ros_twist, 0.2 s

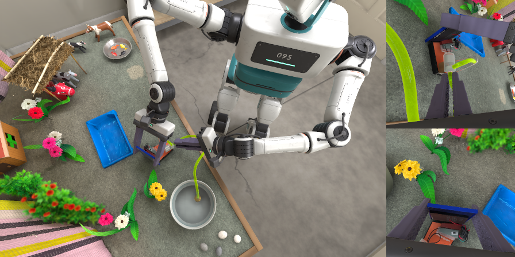R 569 -379 80, 62 -14 -77, -24 -97 -2, 79. L 483 -283 54, 2 -85 -52, -38 -49 79, 8. Camera 693 -171 782, -36 -10 -93, -27 96 1

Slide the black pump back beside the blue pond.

right_twist: {linear: {x: 0.000, y: 0.000, z: 0.000}, angular: {x: 0.00, y: 0.00, z: 0.00}}
right_gripper: {position: 0.060}
left_twist: {linear: {x: -0.002, y: 0.000, z: -0.003}, angular: {x: 0.00, y: -0.01, z: 0.02}}
left_gripper: {position: 0.028}
